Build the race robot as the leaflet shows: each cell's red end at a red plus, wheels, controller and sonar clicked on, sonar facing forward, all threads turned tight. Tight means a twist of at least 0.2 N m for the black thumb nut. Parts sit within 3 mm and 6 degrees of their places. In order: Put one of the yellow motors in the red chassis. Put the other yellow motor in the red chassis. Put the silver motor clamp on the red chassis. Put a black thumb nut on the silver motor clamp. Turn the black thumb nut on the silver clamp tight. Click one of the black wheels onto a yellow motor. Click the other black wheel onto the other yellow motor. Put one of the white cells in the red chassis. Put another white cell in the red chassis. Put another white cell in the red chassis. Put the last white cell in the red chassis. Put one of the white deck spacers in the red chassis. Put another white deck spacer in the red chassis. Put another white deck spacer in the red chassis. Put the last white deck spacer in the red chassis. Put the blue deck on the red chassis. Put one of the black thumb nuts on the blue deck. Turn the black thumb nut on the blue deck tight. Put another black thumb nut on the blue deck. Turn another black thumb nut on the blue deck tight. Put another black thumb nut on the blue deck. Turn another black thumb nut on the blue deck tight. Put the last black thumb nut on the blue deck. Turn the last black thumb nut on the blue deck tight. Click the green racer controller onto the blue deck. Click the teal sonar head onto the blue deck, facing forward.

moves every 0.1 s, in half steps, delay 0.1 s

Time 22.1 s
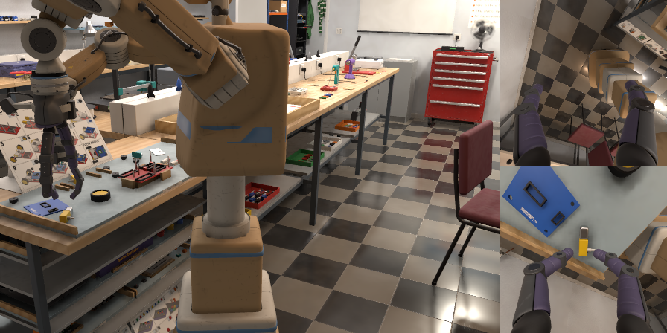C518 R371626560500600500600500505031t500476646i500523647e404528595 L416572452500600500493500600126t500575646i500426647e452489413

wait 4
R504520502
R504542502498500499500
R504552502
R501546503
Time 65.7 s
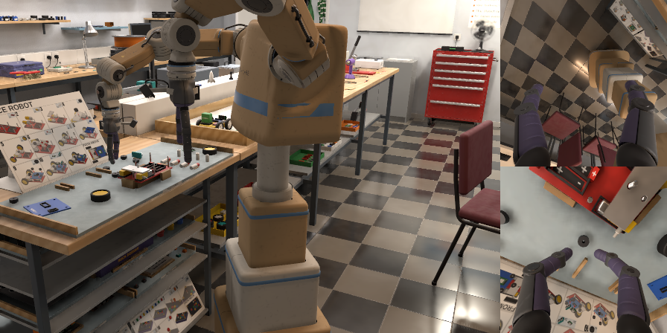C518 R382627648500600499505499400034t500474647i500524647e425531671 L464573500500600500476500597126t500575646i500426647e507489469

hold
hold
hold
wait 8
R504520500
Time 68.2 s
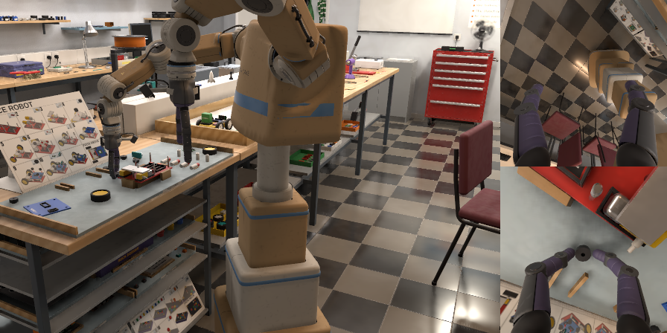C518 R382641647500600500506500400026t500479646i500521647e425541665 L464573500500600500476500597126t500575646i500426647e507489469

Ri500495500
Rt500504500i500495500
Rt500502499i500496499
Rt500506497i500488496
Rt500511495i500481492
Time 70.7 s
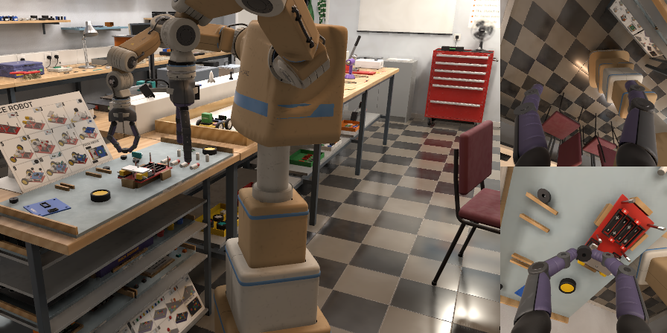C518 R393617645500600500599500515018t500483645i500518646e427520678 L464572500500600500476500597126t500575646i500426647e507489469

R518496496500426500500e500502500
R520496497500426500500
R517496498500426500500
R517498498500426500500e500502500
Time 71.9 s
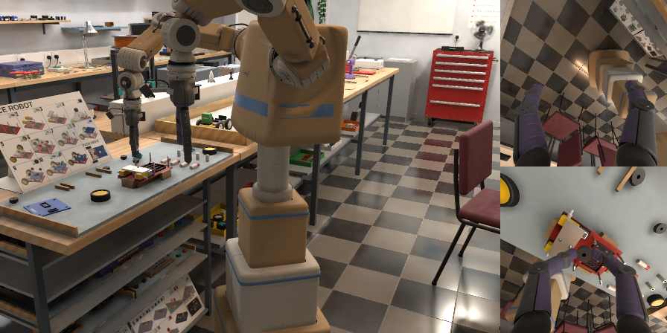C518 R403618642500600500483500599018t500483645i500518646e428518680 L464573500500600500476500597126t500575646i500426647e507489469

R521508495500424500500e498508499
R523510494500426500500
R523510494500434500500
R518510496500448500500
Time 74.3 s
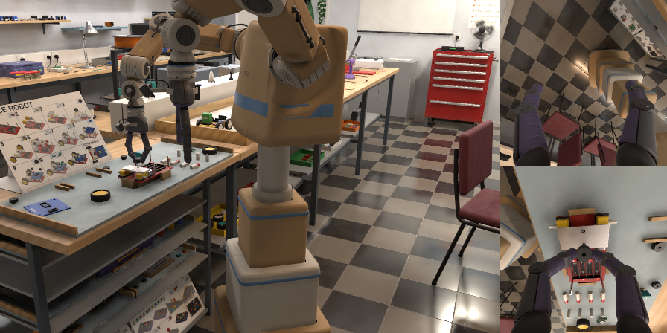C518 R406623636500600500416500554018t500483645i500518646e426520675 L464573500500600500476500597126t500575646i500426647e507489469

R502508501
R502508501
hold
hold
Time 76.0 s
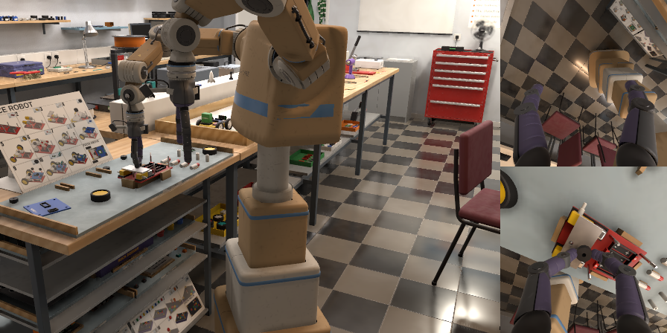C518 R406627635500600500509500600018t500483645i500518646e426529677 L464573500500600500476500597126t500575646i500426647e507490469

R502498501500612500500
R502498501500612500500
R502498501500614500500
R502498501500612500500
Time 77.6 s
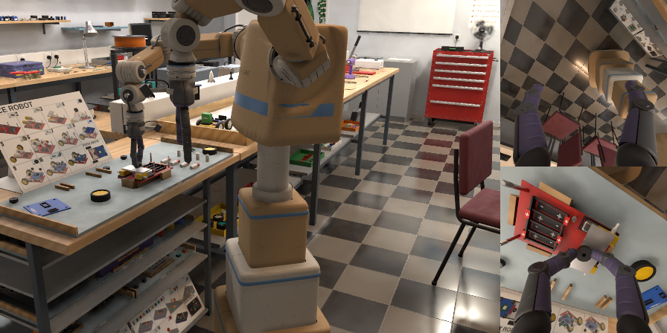C518 R405627635500600500485500401018t500483645i500518646e427535679 L464573500500600500476500597126t500575646i500426647e507489469

R502496501498614499500e499498497
R502498501500616500500
R502498501500614500500e502502501
R504496502500608500500
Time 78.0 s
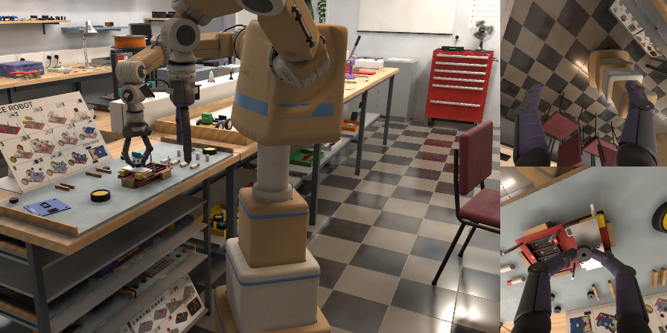C518 R405627635500600500420500441018t500483645i500518646e427535679 L464573500500600500476500597126t500575646i500426647e507489469

R502496501500568500500t500513495i500483494e499498497
hold
R502496501499504502500
hold
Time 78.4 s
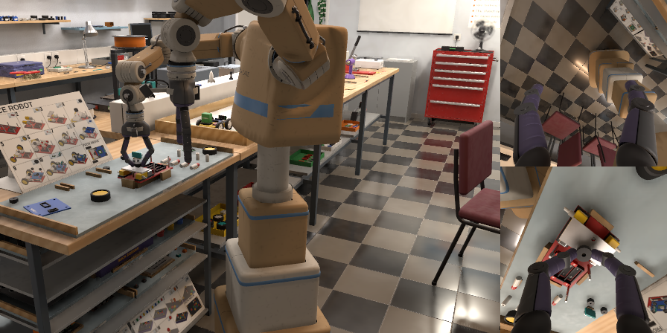C518 R405627635500600500401500488018t500483645i500518646e427535679 L464573500500600500476500597126t500575646i500426647e507490469

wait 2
Rt500509496i500487495
Rt500503499i500495499
Rt500499500i500501500
Rt500497500i500503500
Rt500496500i500504500
hold
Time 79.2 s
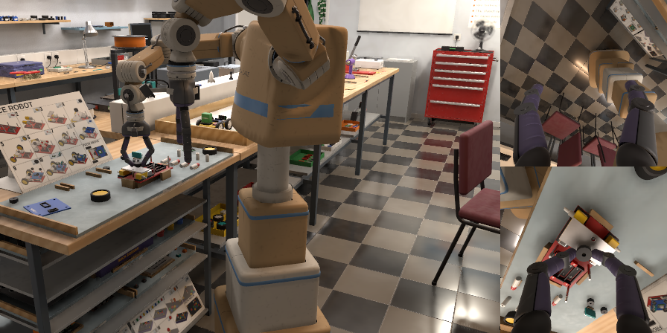C518 R405627635499600499401499488022t500481646i500520647e427535679 L464573500500600500476500597126t500575646i500426647e507490469

hold
Rt500499500
Rt500499500i500501500
R502494501t500499500
R499490502500494500500
R499490502500456500500
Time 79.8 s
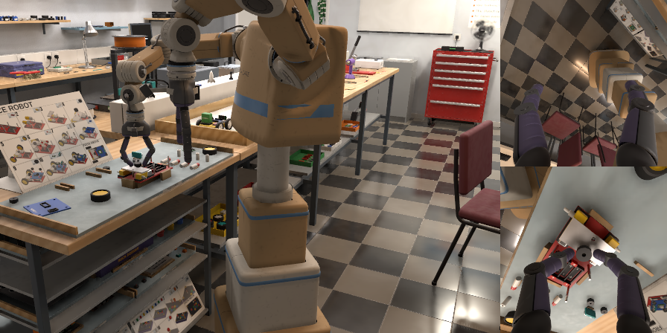C518 R405627635499600499401499488029t500477646i500523647e427535679 L464573500500600500476500597126t500575646i500426647e507490469

R502494501500416500500t500499500
R503496499500392500500
R502498501502388501500e496482487
R502498501502384501500
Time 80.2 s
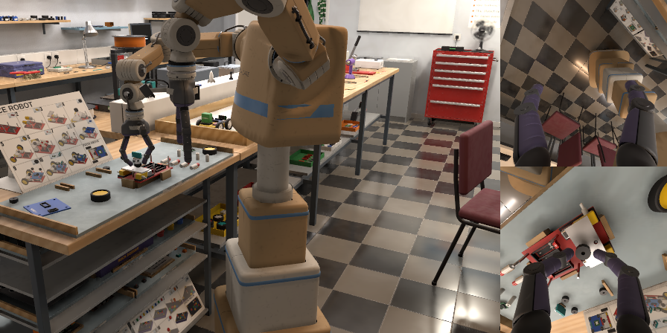C518 R405626635500600499418500443030t500476646i500523647e426533679 L464573500500600500476500597126t500575646i500426647e507490469

R502498501500388500500
R504498502500386500500
R504496502500388500500e497478489
R502496501500386500500
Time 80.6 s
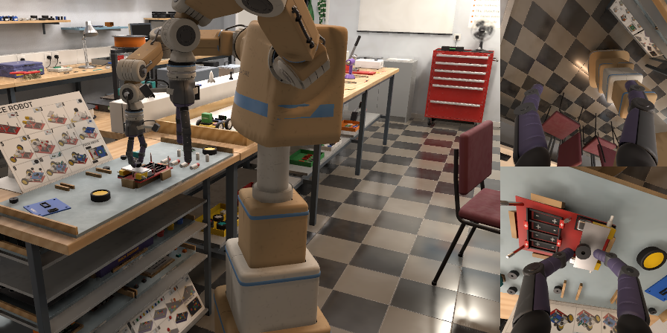C518 R405626635500600500484500401030t500476646i500523647e426529678 L464573500500600500476500597126t500575646i500426647e507489469

R502496501500386500500
R502498501499388502500
R502498501499388502500e498478486
R503498499500388500500
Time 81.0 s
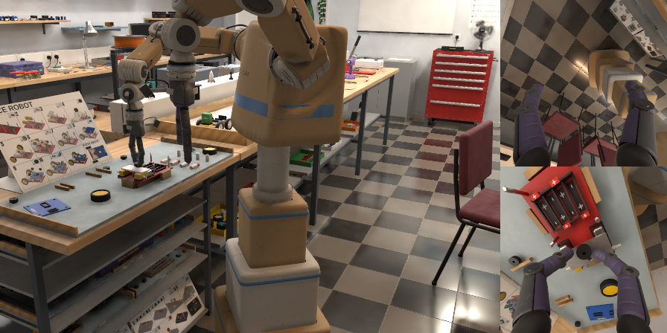C518 R405626635500600500560500420031t500476646i500523647e426525676 L464573500500600500476500597126t500575646i500426647e507490469

R502496501502386501500e498494490
R504498502502388501500
R504498502500386500500e499504502
R502496501500388500500
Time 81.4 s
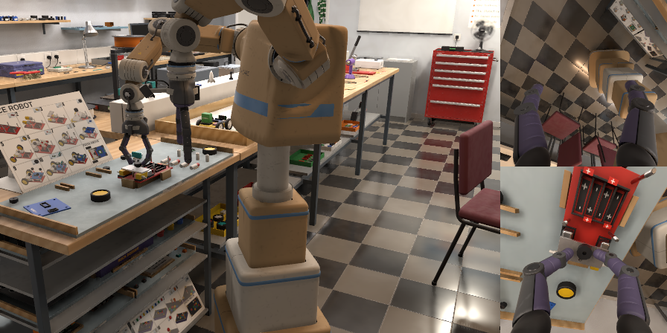C518 R405626635500600500599500488031t500476646i500523647e426523674 L464573500500600500476500597126t500575646i500426647e507489469

R502498501500388500500e499508502
R502498501499386502500
R504498502499388502500e500502500
R502496501499388502500e499498497
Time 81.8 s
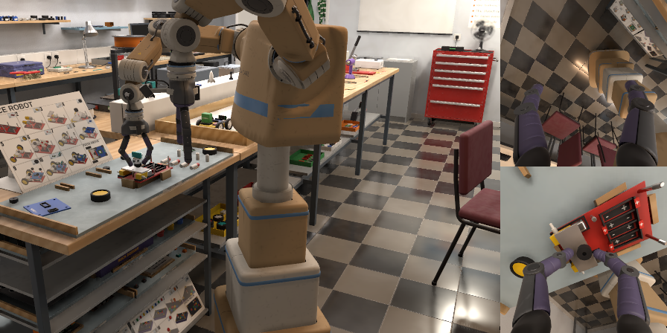C518 R405626635500600500578500563031t500476646i500523647e426523675 L464573500500600500476500597126t500575646i500426647e507490469

R504498502502388501500e498502499
R501498503502388501500
R502498501500388500500e499504497
R502496501500388500500
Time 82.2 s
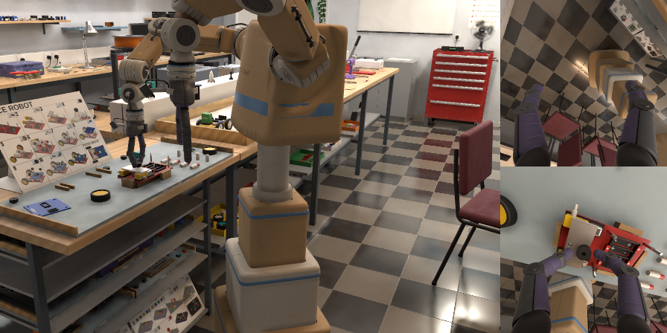C518 R405626635500600500510500600031t500476646i500523647e426523674 L464573500500600500476500597126t500575646i500426647e507489469

R504498502500384500500e499504502
R502496501499384502500
R502498501500394500500
R502502501500430500500
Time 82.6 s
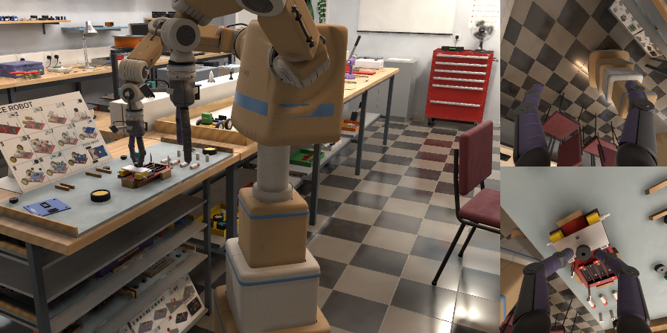C518 R405626635500600499436500577031t500476646i500523647e426523675 L464573500500600500476500597126t500575646i500426647e507489469

R502504501500472500500
hold
hold
hold
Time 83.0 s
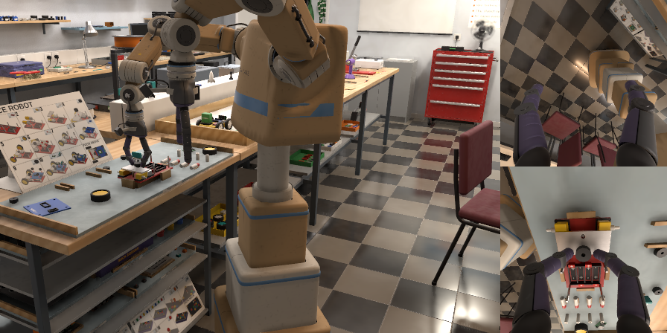C518 R405627635500600500415500553031t500476646i500523647e426522673 L464573500500600500476500597126t500575646i500426647e507489469

R502498501t500504500i500495500
hold
Rt500504500i500495500
Rt500504500i500495500
Rt500504500i500495500
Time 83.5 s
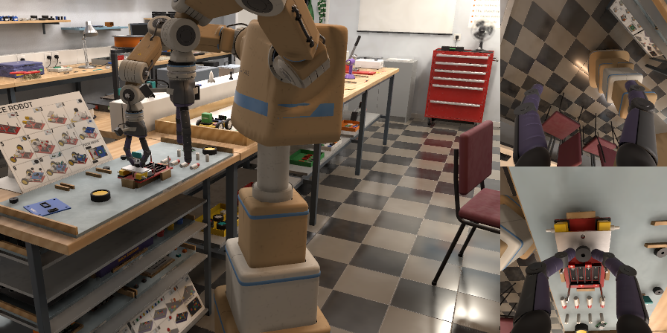C518 R405627635500600500415500553023t500480646i500519647e426522673 L464573500500600500476500597126t500575646i500426647e507489469

Rt500501500i500496499
Rt500506498i500489496
Rt500511495i500482492
R504498502500524500500t500513495i500481492
R504498502500566500500t500513495i500480492
R502496501500600500500
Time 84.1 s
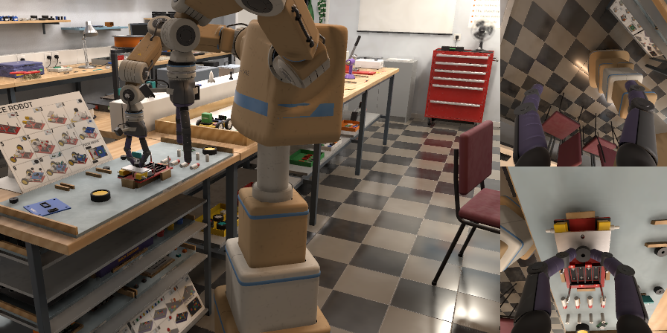C518 R405627635500600500418500558018t500482645i500517646e426522673 L464573500500600500476500597126t500575646i500426647e507489469

R502496501500612500500
R502498501500612500500i500481492
R502498501500614500500
R503496499500612500500
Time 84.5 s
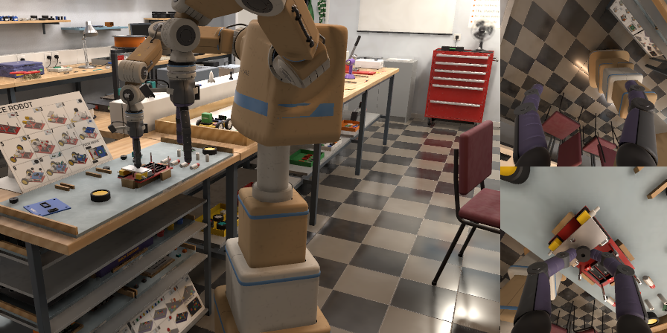C518 R405627635500600500479500598018t500482646i500516646e426526676 L464573500500600500476500597126t500575646i500426647e507489469

R503496499500614500500
R503496499500616500500
R502496501500612500500
R503496499500614500500
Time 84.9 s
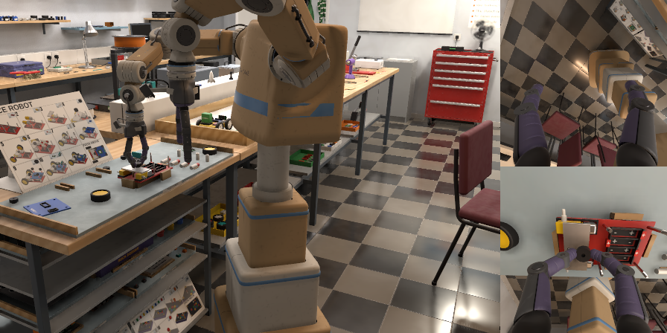C518 R405627636500600500555500584018t500482645i500517646e426531678 L464573500500600500476500597126t500575646i500426647e507489469

R503498499500612500500e499512497
R501496498500612500500
R501496498500616500500
R500496500500616500500e501506498
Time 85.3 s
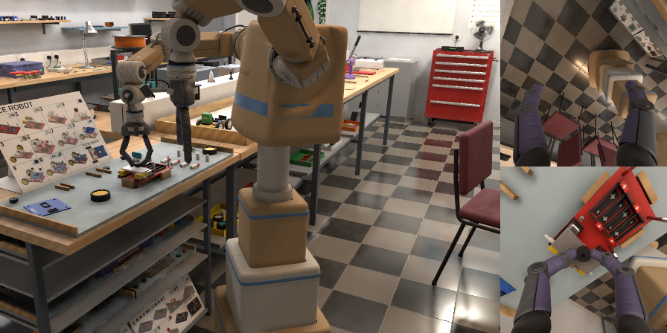C518 R405627635500600500598500519018t500482645i500517646e426534679 L465573500500600500476500597126t500575646i500426647e507490469

R500496500500612500500
R500496500500612500500e498498495
R500498500499614502500e499496497
R500496500499614502500
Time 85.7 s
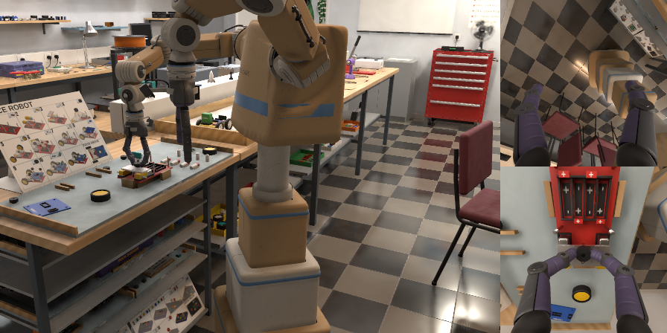C518 R405627635500600500582500443018t500482645i500517646e427535679 L464573500500600500476500597126t500575646i500426647e507489469

R500496500500612500500e501498498
R500496500498614499500
R500496500500614500500e501496498
R502496501500614500500e498496495
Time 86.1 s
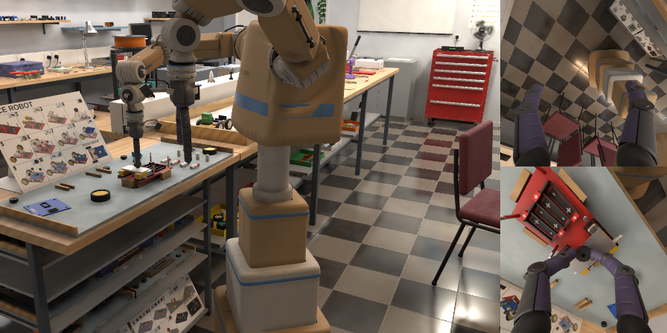C518 R405627635500600500516500401018t500482646i500517646e427535679 L464573500500600500476500597126t500575646i500426647e507489469

R502496501500614500500
R502496501500614500500e498498495
R502496501500614500500
R502496501500614500500
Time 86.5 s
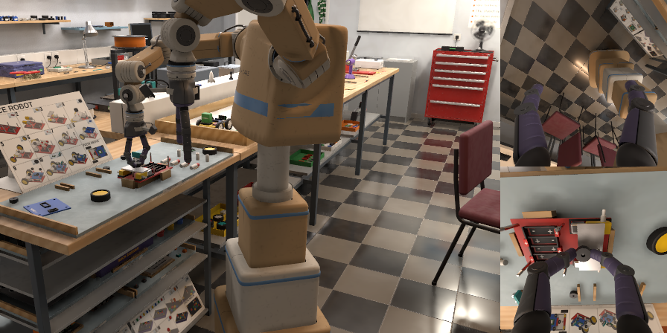C518 R405627635500600500440500420018t500482646i500517646e427535679 L464573500500600500476500597126t500575646i500426647e507489469

R502496501498614499500e500512500
R502496501500590500500
R504496502500546500500
hold
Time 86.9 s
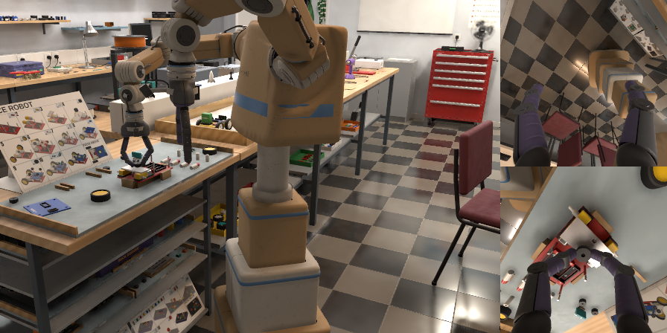C518 R405627635500600500402500482018t500482646i500517646e427537679 L464573500500600500476500597126t500575646i500426647e507490469

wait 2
Rt500506498i500490497
Rt500499500i500499500
Rt500498500i500502500
Rt500496500i500504500
Rt500496500
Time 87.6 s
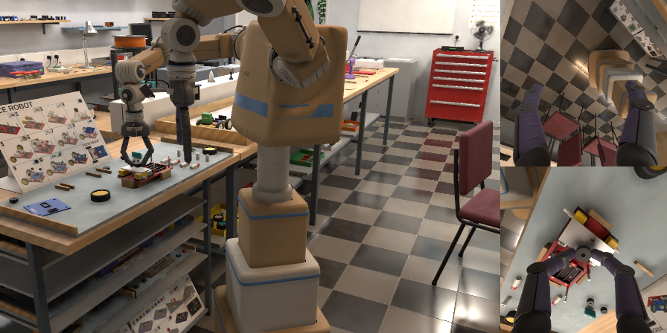C518 R405627635500600500401500488022t500480646i500518647e427537679 L464573500500600500476500597126t500575646i500426647e507489469

Rt500498500i500503500
Ri500503500
hold
R502496501t500499500
R502492501
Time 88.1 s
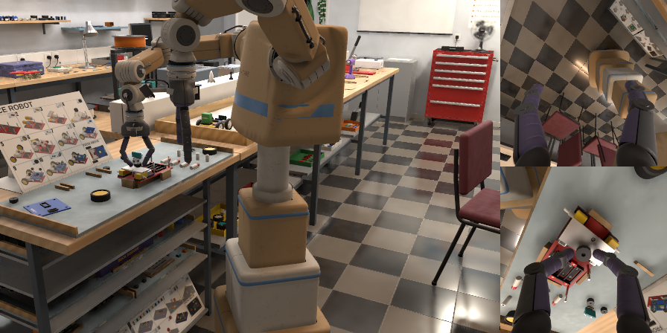C518 R405627635500600500401500488029t500477646i500523647e427537679 L464573500500600500476500597126t500575646i500426647e507489469

R502492501499476502500e497480496
R502494501499434502500e494472490
R502496501500400500500
R502498501500390500500
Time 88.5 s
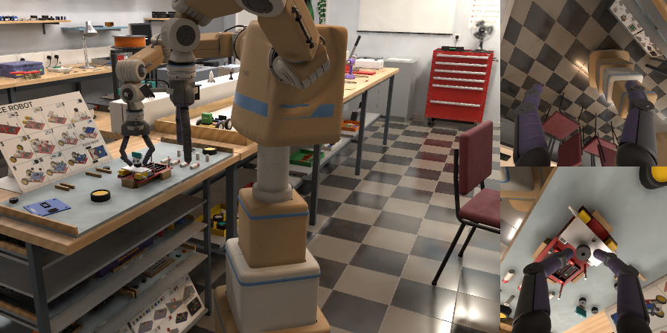C518 R405626635499600499405499468031t500476646i500523647e427533679 L464573500500600500476500597126t500575646i500426647e507489469

R501498503500388500500
R502496501500388500500
R502496501500388500500
R502496501499386502500
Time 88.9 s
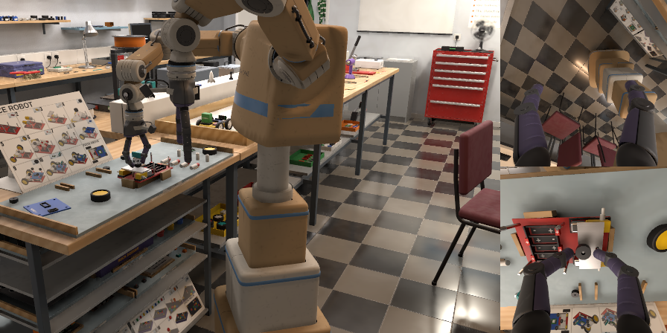C518 R405626635500600500455500411031t500476646i500523647e426531678 L464573500500600500476500597126t500575646i500426647e507489469

R504498502501386503500
R504498502501386503500
R502498501500386500500e498478483
R502498501500386500500
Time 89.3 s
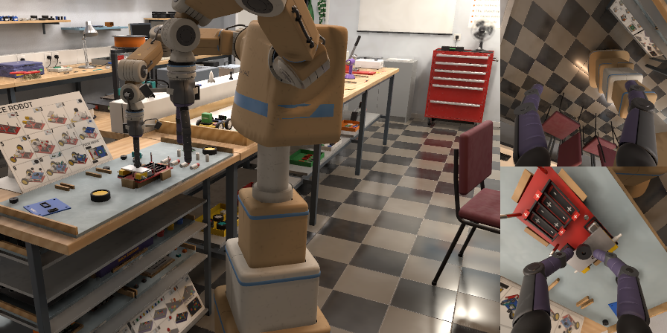C518 R405626636499600500534500406031t500476646i500523647e426528677 L464573500500600500476500597126t500575646i500426647e507489469

R502496501500388500500
R504496502502388501500
R502496501501388503500
R502498501499388502500e500502496
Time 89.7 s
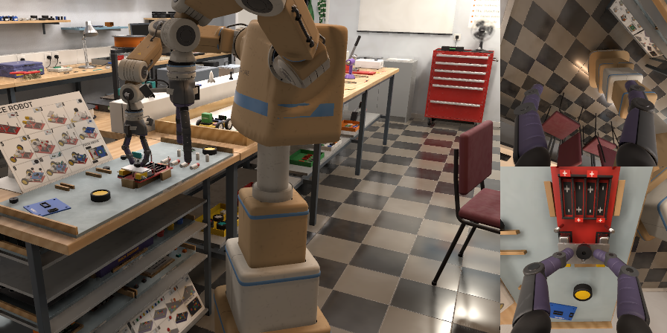C518 R405626636500600500591500459031t500476646i500523647e426524675 L464573500500600500476500597126t500575646i500426647e507489469

R504498502500388500500
R504498502500390500500e500510496
R502496501500386500500
R502498501500388500500e498504499
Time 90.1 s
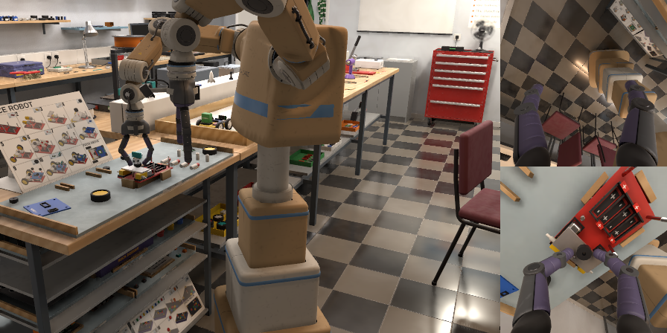C518 R405626635500600499593500537031t500476646i500523647e426523675 L464573500500600500476500597126t500575646i500426647e507490469

R502496501501388503500
R502498501501388503500e499506497
R504498502500386500500
R504498502500388500500e500508500
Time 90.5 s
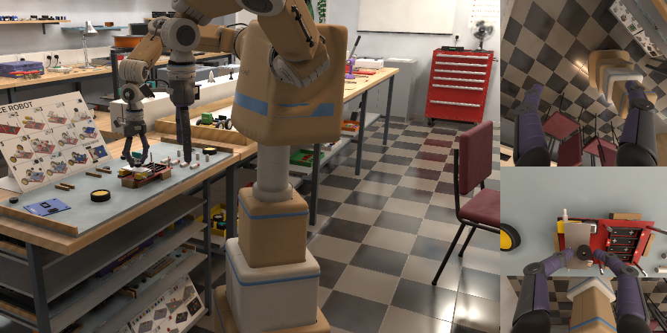C518 R405626635499600500538500592031t500476646i500523647e426523675 L464573500500600500476500597126t500575646i500426647e507489469

R502496501500386500500
R502498501500386500500e498500499
R500496500500388500500
R502498501499388502500
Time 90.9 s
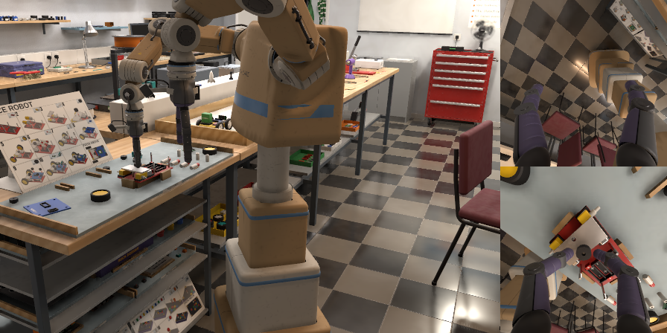C518 R405626635500600500461500592031t500476646i500523647e426523675 L464573500500600500476500597126t500575646i500426647e507489469

R504500502499410502500
R504502502500450500500
R502504501
hold
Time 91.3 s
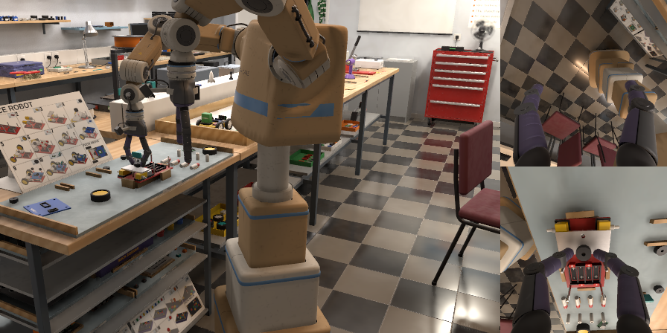C518 R405626635500600500416500553031t500476646i500523647e426521673 L464573500500600500476500597126t500575646i500426647e507489469

hold
hold
Rt500505500i500494499
hold
Ri500494500
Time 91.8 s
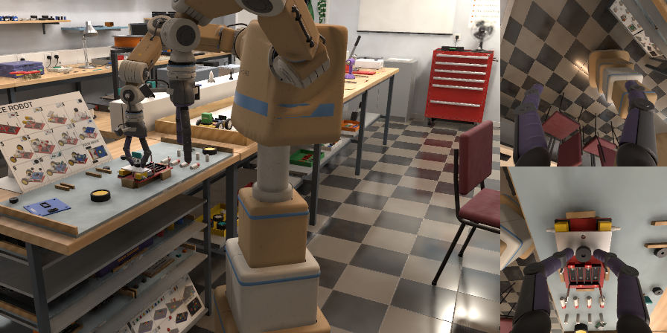C518 R405627635500600500415500553029t500477646i500522647e425522673 L464573500500600500476500597126t500575646i500426647e507489469

Rt500505500i500495500
Rt500502499i500497499
Rt500507498i500490496
Rt500511495i500483492
Rt500513495i500481492
R502496501499524502500t500513495
R502496501500566500500
